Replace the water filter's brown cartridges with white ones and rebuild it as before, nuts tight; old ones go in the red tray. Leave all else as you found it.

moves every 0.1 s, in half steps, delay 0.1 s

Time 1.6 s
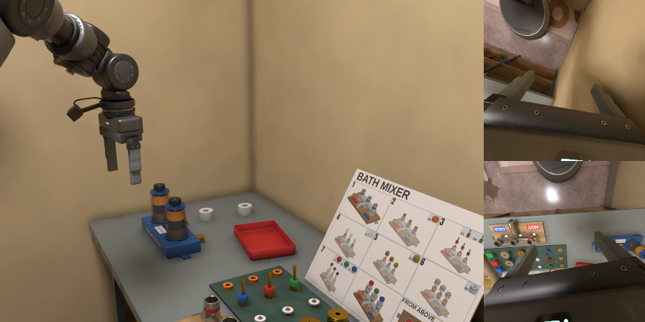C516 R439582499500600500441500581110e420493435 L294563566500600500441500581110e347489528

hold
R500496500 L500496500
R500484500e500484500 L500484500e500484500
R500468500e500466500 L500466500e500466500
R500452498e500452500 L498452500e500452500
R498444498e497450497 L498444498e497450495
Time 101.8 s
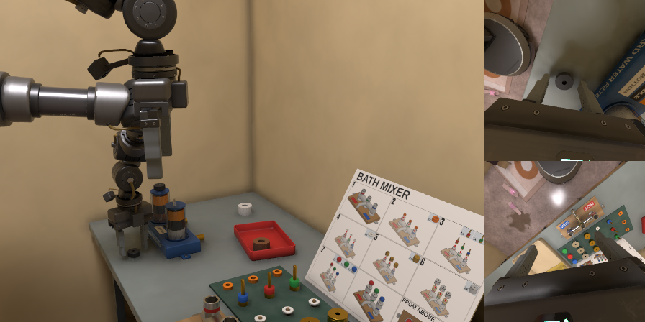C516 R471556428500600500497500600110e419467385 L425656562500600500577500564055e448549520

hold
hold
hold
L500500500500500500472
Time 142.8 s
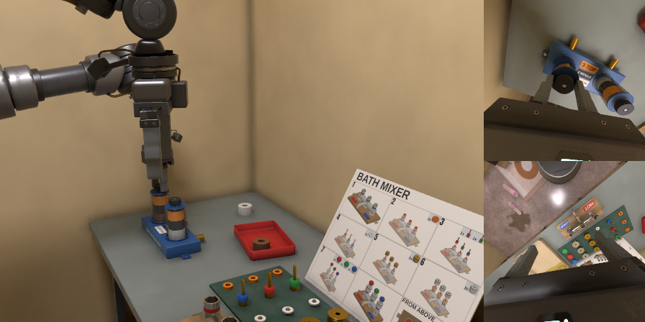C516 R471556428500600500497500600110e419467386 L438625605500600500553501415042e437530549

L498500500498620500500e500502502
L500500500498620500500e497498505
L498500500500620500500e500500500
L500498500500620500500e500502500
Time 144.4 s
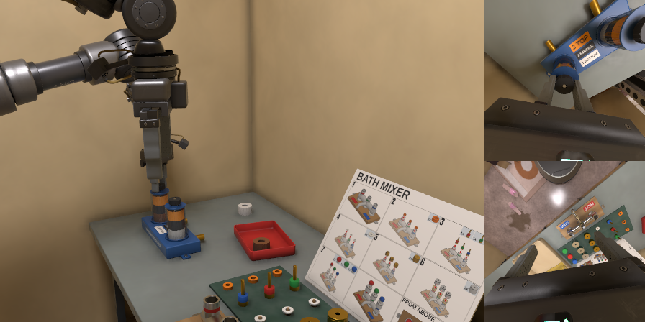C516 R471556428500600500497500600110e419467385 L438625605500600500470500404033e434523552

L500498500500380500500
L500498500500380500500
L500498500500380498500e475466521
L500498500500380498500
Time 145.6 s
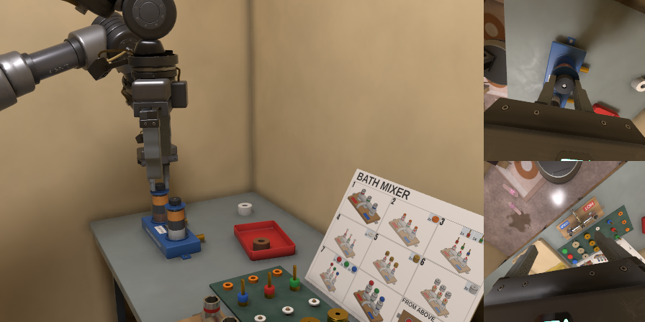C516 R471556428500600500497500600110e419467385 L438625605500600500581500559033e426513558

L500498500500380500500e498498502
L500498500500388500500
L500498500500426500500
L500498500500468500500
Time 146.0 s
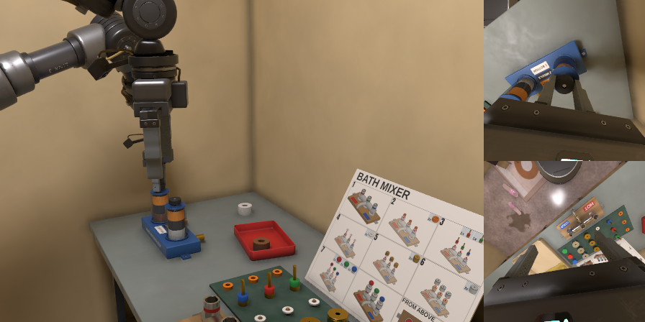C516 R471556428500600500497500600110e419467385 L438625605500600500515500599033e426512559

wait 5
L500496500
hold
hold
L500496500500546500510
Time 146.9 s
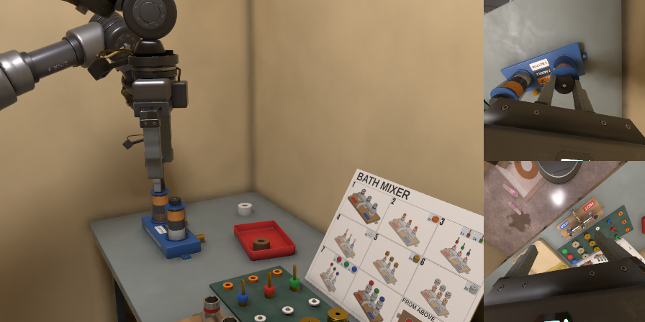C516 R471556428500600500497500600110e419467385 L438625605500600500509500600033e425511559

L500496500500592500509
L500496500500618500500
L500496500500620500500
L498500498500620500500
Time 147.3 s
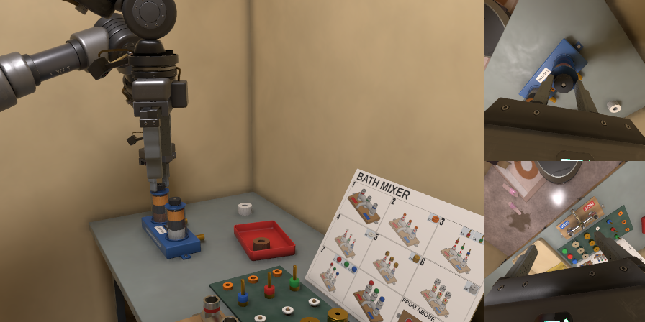C516 R471555428500600500497500600110e418467386 L438625605500600500564500577042e428514557

L498500500500620500500
L500500500500620500500
L498500500500620500500
L498500498500620500500
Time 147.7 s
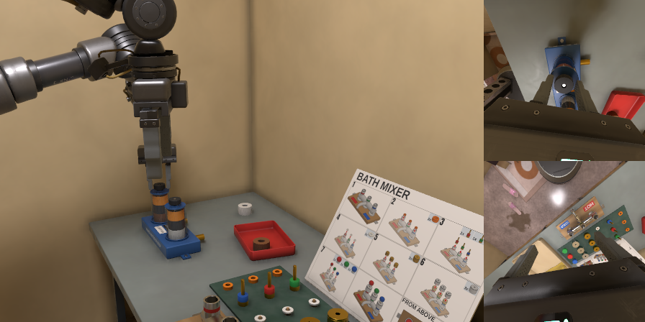C516 R471556428500600500497500600110e419467385 L438625605500600500600500503042e433520553

L498500500500618500500
L500500500500618500500
L500500500500620500500
L500500500500620500500
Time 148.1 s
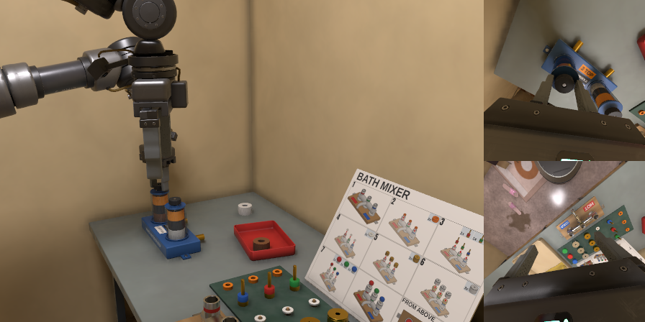C516 R471556428500600500497500600110e419467385 L438625605500600500570500428042e436527550

L500500500500620500500e505526497
L500500500500620502500e502512498
L498500500500620502500e500500500
L498500500500620500500e500502500
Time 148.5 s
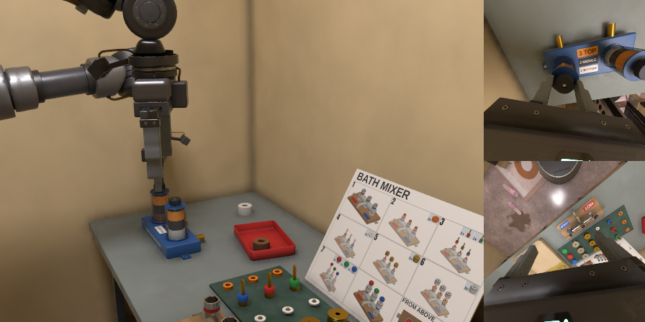C516 R471556428500600500497500600110e419467385 L438625605499600500494500400042e437532548

L498500500498620500500e500498500
L500498500500618500500e497492503
L500498500500620500500e500500500
L500500498500620500500e500500500
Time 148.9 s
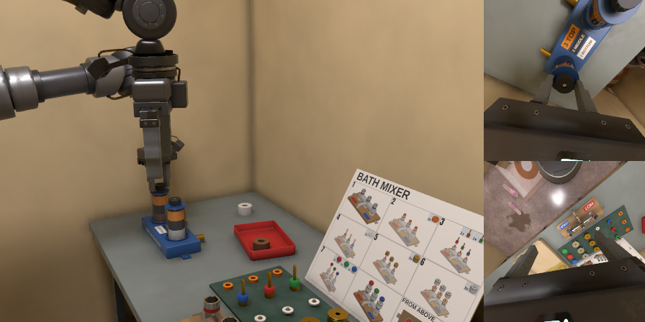C516 R471555428500600500497500600110e419467385 L438625605500600500422500437042e437532548

L500500498500606502485
L500500500500528500500e497492503
L498500500500442500500
L500500500500390500500
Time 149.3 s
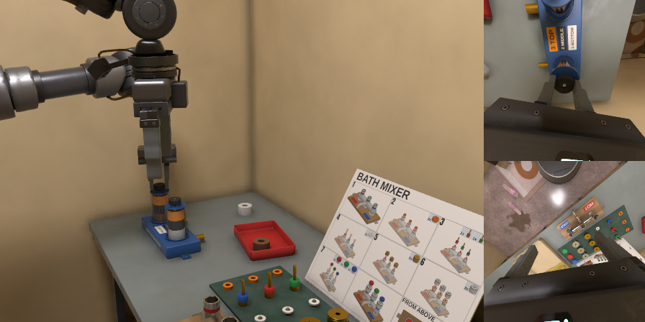C516 R471556428500600500497500600110e419467385 L438625605500600500403500477033e437532548

L500500500500380500500
L500500500500380498493
L500500500500380498500e485462513
L500500500500380498500
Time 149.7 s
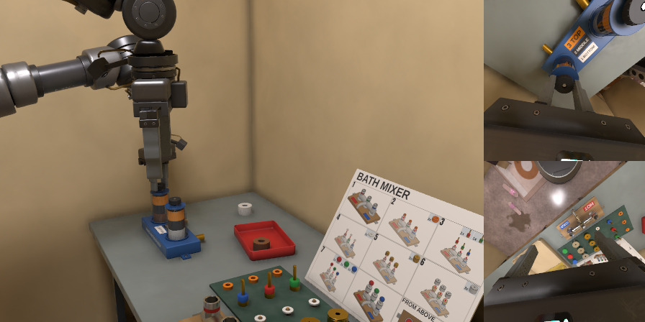C516 R471556428500600500497500600110e419467385 L438625605499600500451500413033e436526550

L500500500500380498500
L500500500500380500500
L500500500500380500500e478464518
L500500500500380500500
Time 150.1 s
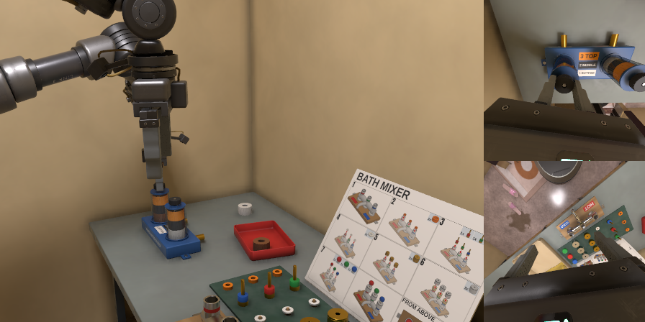C516 R471556428500600500497500600110e419467385 L438625605500600500532500405033e432519553

L500500500500380500500
L500500500502380500500
L500500500502382500500e488484508
L500500500502380500500e496494501
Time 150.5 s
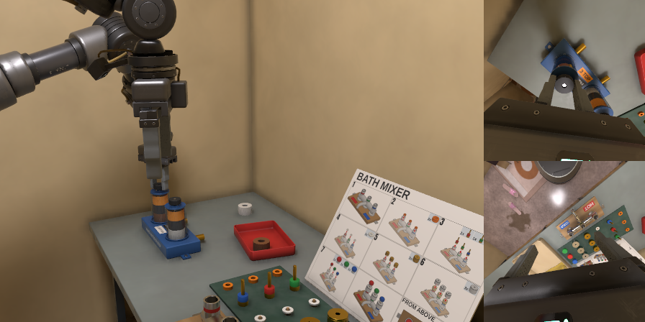C516 R471556428500600500497500600110e419467385 L438625605500600500592500460033e427513557

L500500500500380500500e500500498
L500500500500380500500e500500498
L500500500500380500500e500498498
L500498500500380500500e500498498
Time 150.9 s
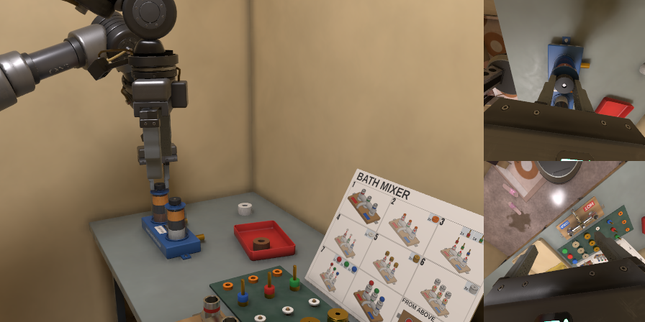C516 R471556428500600500497500600110e419467385 L438624605500600500591500541033e426512558

L500498500500380500500e502500498
L500498500500380500500
L500498500500388500500
L500500500500426500500
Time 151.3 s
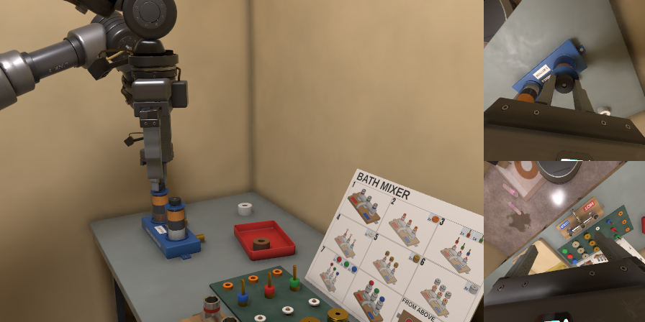C516 R471556428500600500497500600110e419467385 L438624605500600500531500595033e426512558

hold
hold
hold
hold
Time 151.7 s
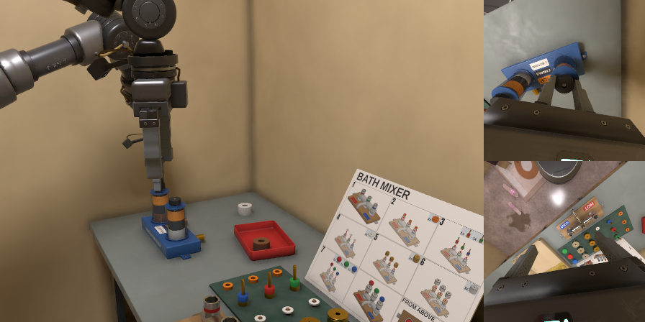C516 R471556428500600500497500600110e419467385 L438624605500600500509500600033e424510560

hold
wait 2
L500502500500546500510
L500502500500592500509
L500500500500618500500
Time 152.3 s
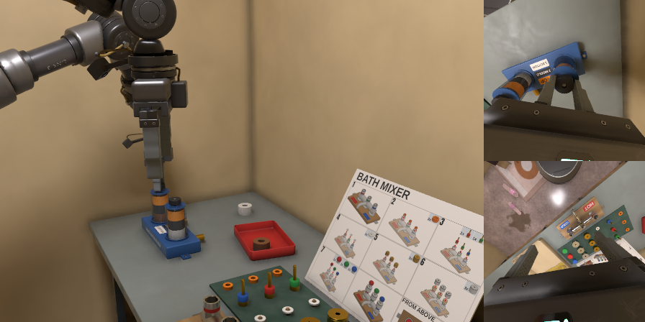C516 R471555428500600500497500600110e419467385 L438624605500600500518500598038e424510559

L500500500500620500500
L500500498500620500500
L498500500500620500500
L500498500500620500500
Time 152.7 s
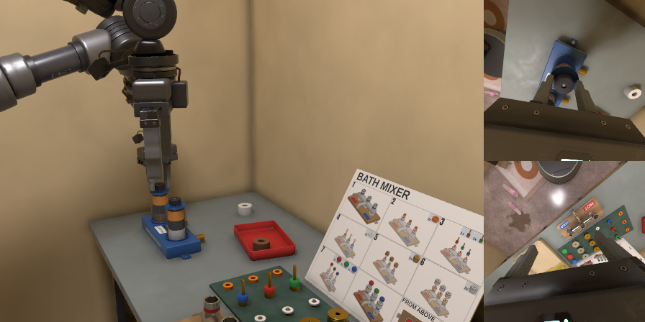C516 R471556428500600500497500600110e419467385 L438625605500600500585500553042e430516555

L498500500500618500500
L500500500500620500500
L500500500500620500500
L500500500500620500500
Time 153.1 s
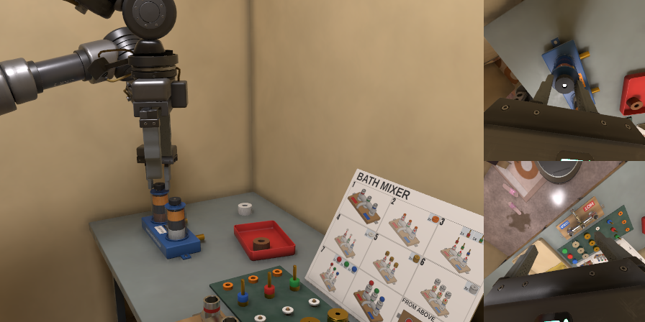C516 R471556428500600500497500600110e419467385 L438625605500600500596500473042e434523552

L500500498500620500500
L500500500500618500500
L500500500500618500500
L498500500500620500500e502518498
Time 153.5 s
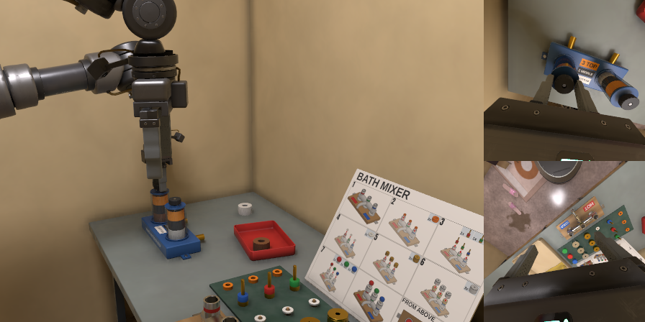C516 R471556428500600500497500600110e419467385 L438625605500600500544500410042e437530549

L498500498500620500500e497498503
L500498500498620500500e497496505
L498498500500620502500e500498500
L498500500500620500500e500500500
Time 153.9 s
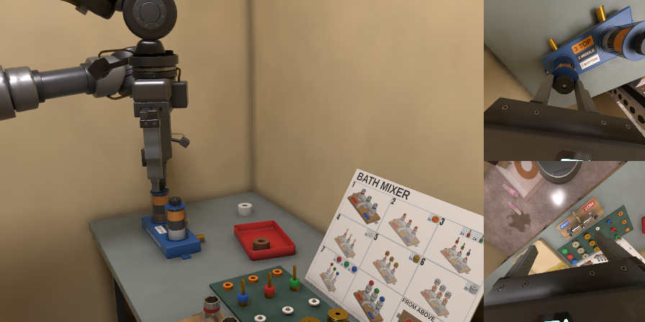C516 R471556428500600500497500600110e419467385 L438625605500600500463500407042e437532549

L500500498500620500500e500502500
L500498500500620500500e500500500
L500500500500604500485e500500500
L500500500500526500500
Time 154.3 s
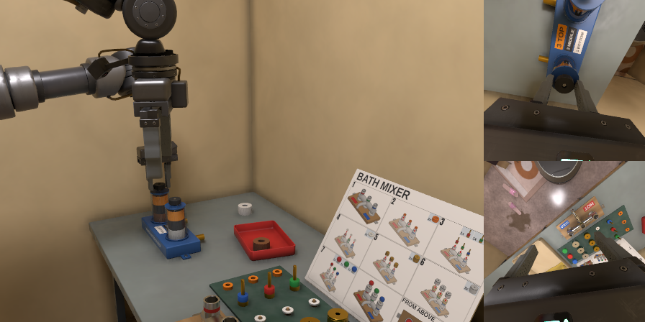C516 R471555428500600500497500600110e419467385 L438624605500600500406500465042e437532548

L500498500500442500500
L500498500500392500500e490466510
L500500498500380500500
L500500500500380500500
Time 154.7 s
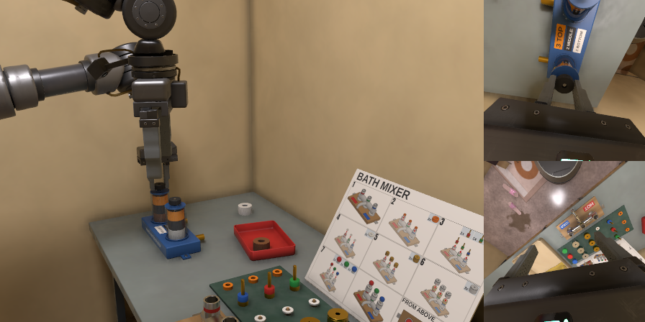C516 R471555428500600500497500600110e419467385 L438625605500600500414500449033e436529549

L500498500500380500493
L500498500500380500500e482464517
L500498500500378500504
L500498500500380498500
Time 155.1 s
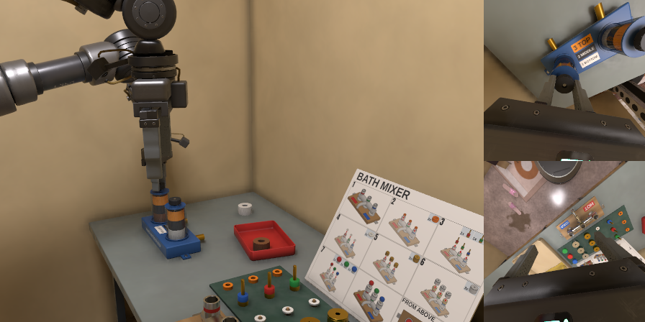C516 R471556428500600500497500600110e419467385 L437625605499600500480500402033e434522552

L500498500500380498500
L500498500500380500500
L500498500500380500500e475470521
L500498500500380500500
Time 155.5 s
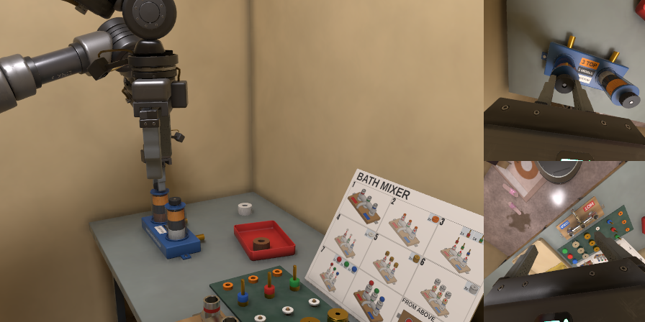C516 R471556428500600500497500600110e419467385 L438625605500600500560500420033e430516555

L500498500500380500500e483482515
L500498500500380500500e495494503
L500498500502380500500e500498500
L500498500502380500500e500500500
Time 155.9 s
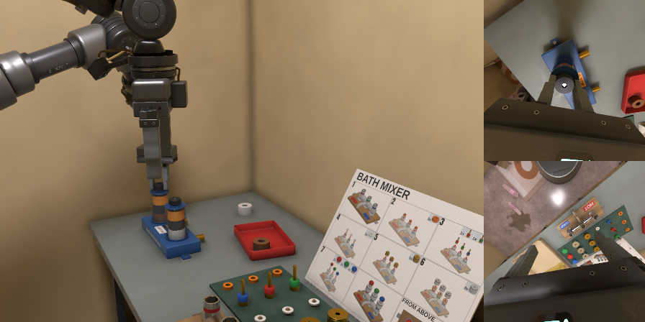C516 R471556428500600500497500600110e419467385 L438625605500600500600500491033e426512558

L500498500500380500500e502502498
L500498500500380500500e502504500
L500498500500380500500e502502498
L500498500500378500500e500500500
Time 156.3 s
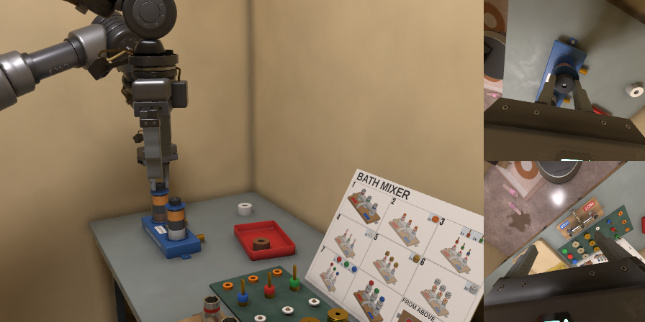C516 R471555428500600500497500600110e419467385 L438624605500600500574500567033e427512558

L500498500500388500500e498498502
L498498500500426500500
hold
hold
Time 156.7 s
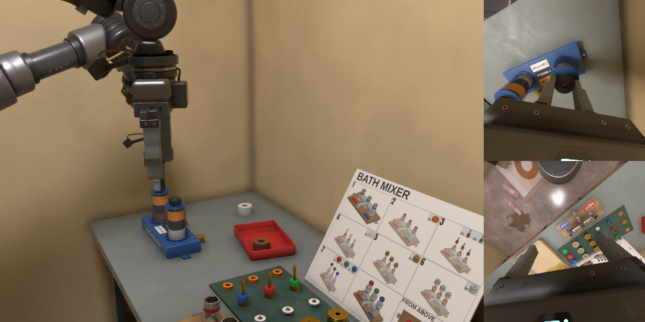C516 R471556428500600500497500600110e419468385 L438624605500600500511500599033e426512558

hold
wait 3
L496496499
hold
hold
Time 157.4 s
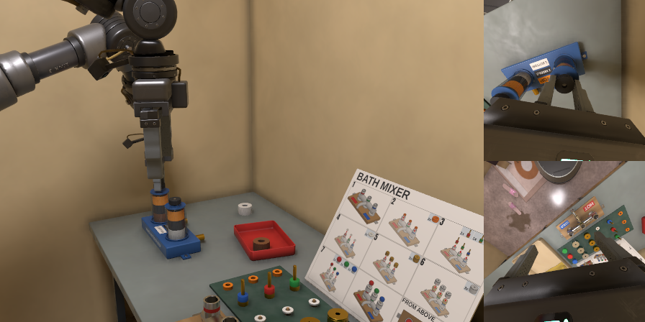C516 R471556428500600500497500600110e419468385 L438624605500600500509500600033e426511558

hold
L496496499500546500510
L496496499500592500500
L496496499500618500500
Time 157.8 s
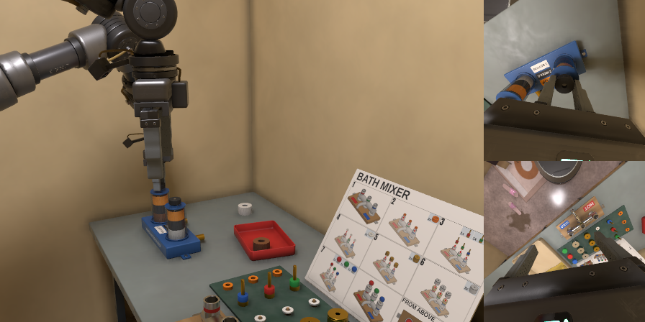C516 R471556428500600500497500600110e418468385 L438624605500600500527500596033e426512558

L500498498500622500500
L500500498500622500500
L502502500500620500500
L500500500500618500500
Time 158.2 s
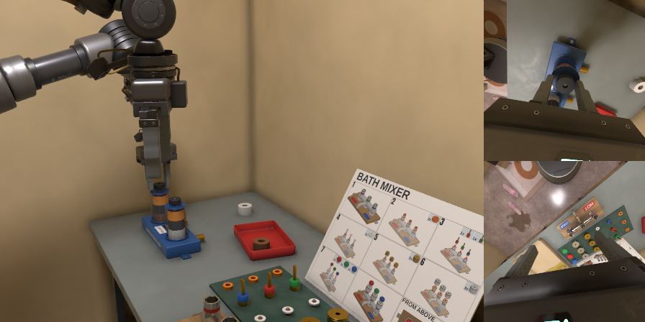C516 R471555428500600500497500600110e419467386 L437624605500600500590500544043e431518554

L500500500500620500500
L498500500500620500500
L500500498500620500500
L500498498500620500500
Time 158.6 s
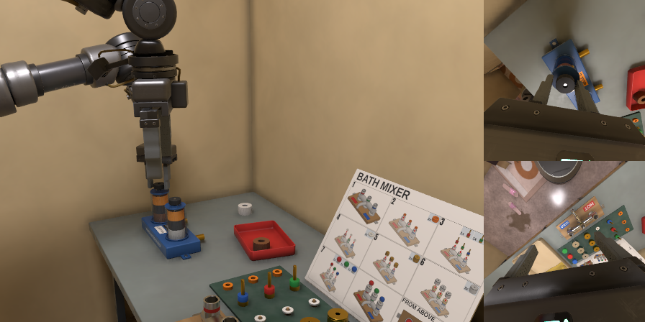C516 R471556428500600500497500600110e419468386 L437624605500600500593500463043e435525551

L500500500500620500500
L500500500500620500500
L500500500500620500500e502512498
L498500500500618500500e497492503
